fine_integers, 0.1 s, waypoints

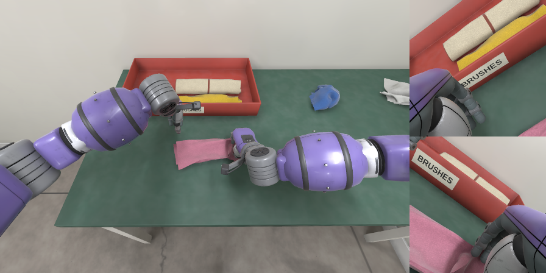R 474 -107 23, 26 2 -97, 96 5 26, 30, tips 15 24 124, 21 69 125, 4 69 126, -13 70 122. L 527 90 73, -14 -1 -99, -99 -6 14, 20, tips 15 -29 124, 21 -65 125, 4 -65 125, -13 -65 122. Base. Head 0 54. Camera 140 0 549, 59 0 -81, 0 -100 0
47396,-10658,2322,20295,21392,2886,3022,1527,2384,12402,2083,6894,12511,373,6919,12557,-1261,6984,12173,52682,9013,7322,22098,-20817,-1418,2037,1510,-2926,12426,2098,-6473,12532,405,-6451,12528,-1280,-6508,12198,0,0,0,9,9441

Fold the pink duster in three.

47534,-12055,2262,20355,21467,2612,3123,1504,2338,12429,2080,6899,12509,376,6924,12553,-1256,6958,12168,52707,9002,7277,22101,-20797,-1489,2158,1527,-2891,12474,2113,-6482,12558,435,-6517,12520,-1278,-6514,12195,2,-1,0,-14,9440
